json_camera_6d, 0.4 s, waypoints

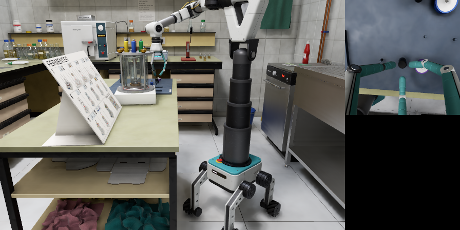R -106 -279 1750, 1 95 30, 43 -27 86, 33, tips 0 -23 199, 20 11 199, -19 11 200. Base. Camera 1157, 0 -95 -30
{"arm": {"position": [-0.106, -0.279, 1.750], "rotation": [-0.903, -0.125, 0.412, 0.430, -0.273, 0.860], "gripper": 0.033, "thumb": [0.000, -0.023, 0.199], "index": [0.020, 0.011, 0.199], "middle": [-0.019, 0.011, 0.200]}, "base": [0.000, 0.000, 0.000]}

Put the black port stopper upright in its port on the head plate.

{"arm": {"position": [-0.107, -0.246, 1.759], "rotation": [-0.906, -0.122, 0.405, 0.423, -0.273, 0.864], "gripper": 0.033, "thumb": [0.000, -0.023, 0.199], "index": [0.020, 0.011, 0.199], "middle": [-0.019, 0.011, 0.199]}, "base": [0.000, 0.000, 0.000]}
